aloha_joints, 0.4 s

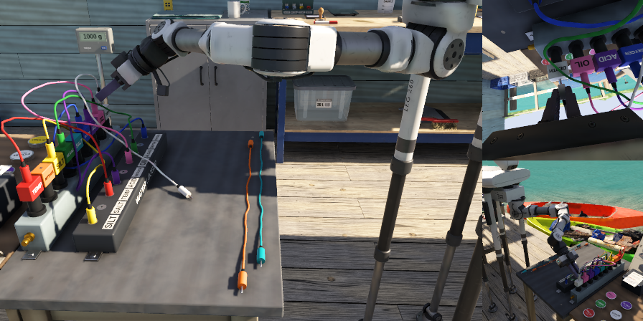R joints -15 97 97 89 -47 -58 -72, 897 -336 158, 75 -26 -60, 33 94 0, 12. Torso joints 627. Base. Camera 862 699 479, -26 -85 -46, -95 30 -1
[-0.256, 1.697, 1.688, 1.558, -0.827, -1.011, -1.259, 0.11, 0.627, 0.000, 0.000, 0.000]

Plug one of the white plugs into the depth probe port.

[-0.255, 1.686, 1.693, 1.557, -0.814, -1.009, -1.264, 0.00, 0.627, 0.000, 0.000, 0.000]
